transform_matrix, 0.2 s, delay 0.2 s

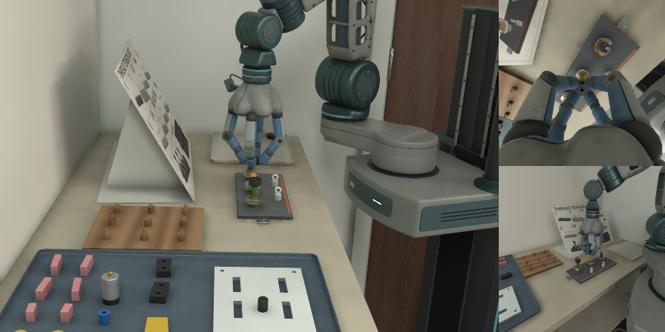R 400 -44 89, 0 0 -100, -87 50 0, 19, tips 0 -19 156, 19 0 157, 0 19 157, -19 0 157. Base. Camera 872 1170 504, -34 -89 -32, -94 34 4
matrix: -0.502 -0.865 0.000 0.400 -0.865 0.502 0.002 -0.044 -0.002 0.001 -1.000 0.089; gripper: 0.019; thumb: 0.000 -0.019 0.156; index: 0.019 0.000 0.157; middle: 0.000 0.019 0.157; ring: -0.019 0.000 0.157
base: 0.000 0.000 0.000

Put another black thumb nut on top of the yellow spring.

matrix: -0.502 -0.865 0.000 0.400 -0.865 0.502 0.002 -0.044 -0.002 0.001 -1.000 0.082; gripper: 0.004; thumb: 0.000 -0.011 0.153; index: 0.005 0.000 0.150; middle: 0.000 0.007 0.150; ring: -0.005 0.000 0.150
